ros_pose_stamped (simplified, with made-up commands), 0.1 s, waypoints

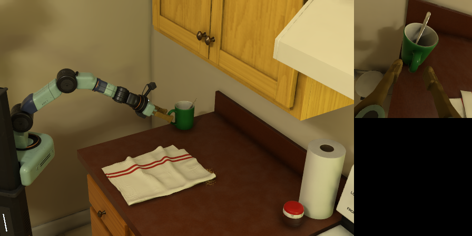R 338 -472 982, 52 -64 -56, -77 -63 0, 44. Camera -1363 -935 1962, 85 21 -49, 25 -97 2
pose: {position: {x: 0.3381, y: -0.4715, z: 0.9819}, orientation: {x: 0.799, y: -0.378, z: 0.421, w: 0.202}}
gripper: {position: 0.0443}

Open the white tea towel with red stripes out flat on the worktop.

pose: {position: {x: 0.3210, y: -0.4449, z: 1.0219}, orientation: {x: 0.799, y: -0.378, z: 0.421, w: 0.202}}
gripper: {position: 0.0483}
